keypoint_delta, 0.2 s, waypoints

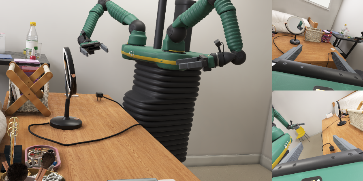R -212 150 1917, 45 17 -87, -88 26 -40, 110. L 215 133 1501, -97 23 2, 0 -5 100, 110. Base. Camera 1155, 2 18 98, 99 -10 0

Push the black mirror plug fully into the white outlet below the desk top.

R500500500499500500499500501 L500500500500500500500500500 B500500500
